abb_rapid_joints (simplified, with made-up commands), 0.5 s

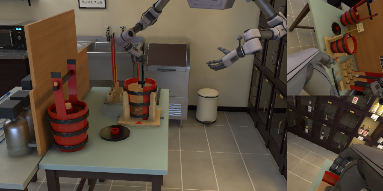R joints -18 44 99 73 -106 -106, 177 -444 207, -25 -11 -96, -49 87 2, 40, tips 15 18 125, 23 73 126, 5 74 125, -11 40 66, -27 38 59. L joints -28 40 128 90 -60 55, 278 163 362, -30 -95 -8, -72 17 67, 96, tips 15 12 123, 26 -105 124, 5 -106 125, -16 -106 122, -40 -102 103. Torso joints 784. Base. Camera 1931 800 795, -77 -52 -37, -56 83 0
T_ROB_R: MoveAbsJ [-18.2,44.4,98.8,73.1,-106.2,-106.5], v10, fine, tool0;
T_ROB_R: g_MoveTo 40.0;
T_ROB_R: Set_thumb [15.3,18.4,124.6];
T_ROB_R: Set_index [22.8,73.1,125.6];
T_ROB_R: Set_middle [5.0,73.8,125.4];
T_ROB_R: Set_ring [-11.3,40.0,66.0];
T_ROB_R: Set_little [-27.1,37.9,59.2];
T_ROB_L: MoveAbsJ [-27.9,39.9,127.9,89.8,-60.0,55.0], v10, fine, tool0;
T_ROB_L: g_MoveTo 96.0;
T_ROB_L: Set_thumb [15.1,12.0,123.1];
T_ROB_L: Set_index [25.9,-105.5,124.4];
T_ROB_L: Set_middle [5.0,-106.2,125.3];
T_ROB_L: Set_ring [-16.1,-106.3,121.7];
T_ROB_L: Set_little [-39.7,-102.1,103.2];
Set_torso [784.0];
Set_base [0.0,0.0,0.0];

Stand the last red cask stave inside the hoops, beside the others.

T_ROB_R: MoveAbsJ [-18.2,44.5,98.8,73.2,-106.2,-106.5], v10, fine, tool0;
T_ROB_R: g_MoveTo 22.2;
T_ROB_R: Set_thumb [15.3,27.2,124.7];
T_ROB_R: Set_index [21.3,61.5,125.7];
T_ROB_R: Set_middle [5.0,64.1,125.5];
T_ROB_R: Set_ring [-11.5,40.1,66.2];
T_ROB_R: Set_little [-27.3,37.9,58.6];
T_ROB_L: Set_thumb [15.0,12.0,123.1];
T_ROB_L: Set_index [25.9,-105.4,124.4];
